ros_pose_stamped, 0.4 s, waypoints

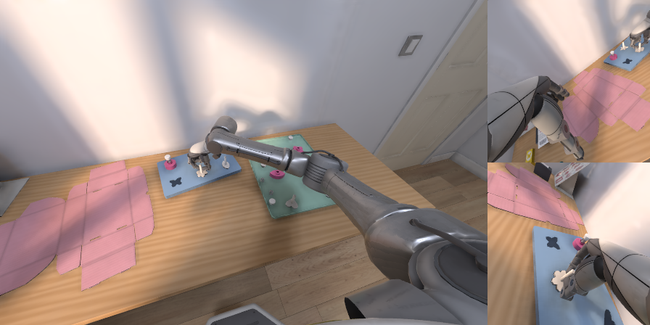R 687 18 42, 2 1 -100, 44 90 2, 0, tips 18 39 122, 19 60 124, 7 48 70, -11 45 62. L 380 501 325, 0 0 -100, -100 0 0, 104, tips 9 10 133, 25 -112 135, 7 -113 135, -11 -113 131. Base. Head -15 44. Camera 132 -19 597, 69 -18 -70, -26 -97 0
right_pose: {position: {x: 0.6868, y: 0.0180, z: 0.0423}, orientation: {x: 0.225, y: 0.974, z: 0.009, w: 0.006}}
right_gripper: {position: 0.0000}
right_thumb: {thumb_x: 0.0178, thumb_y: 0.0390, thumb_z: 0.1217}
right_index: {index_x: 0.0192, index_y: 0.0603, index_z: 0.1236}
right_middle: {middle_x: 0.0074, middle_y: 0.0480, middle_z: 0.0698}
right_ring: {ring_x: -0.0106, ring_y: 0.0453, ring_z: 0.0616}
left_pose: {position: {x: 0.3799, y: 0.5006, z: 0.3249}, orientation: {x: 0.707, y: -0.707, z: 0.000, w: 0.001}}
left_gripper: {position: 0.1037}
left_thumb: {thumb_x: 0.0088, thumb_y: 0.0099, thumb_z: 0.1331}
left_index: {index_x: 0.0249, index_y: -0.1124, index_z: 0.1349}
left_middle: {middle_x: 0.0065, middle_y: -0.1126, middle_z: 0.1353}
left_ring: {ring_x: -0.0114, ring_y: -0.1133, ring_z: 0.1313}
base: {forward: 0.0000, left: 0.0000, turn_left: 0.000}
head: {pan: -0.259, tilt: 0.774}

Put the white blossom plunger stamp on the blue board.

right_pose: {position: {x: 0.6872, y: 0.0180, z: 0.0480}, orientation: {x: 0.225, y: 0.974, z: 0.008, w: 0.006}}
right_thumb: {thumb_x: 0.0187, thumb_y: 0.0445, thumb_z: 0.1205}
right_index: {index_x: 0.0199, index_y: 0.0550, index_z: 0.1212}
right_middle: {middle_x: 0.0074, middle_y: 0.0480, middle_z: 0.0697}
right_ring: {ring_x: -0.0105, ring_y: 0.0454, ring_z: 0.0615}
left_pose: {position: {x: 0.3803, y: 0.5008, z: 0.3247}, orientation: {x: 0.707, y: -0.707, z: 0.000, w: 0.001}}
base: {forward: -0.0001, left: 0.0001, turn_left: 0.000}
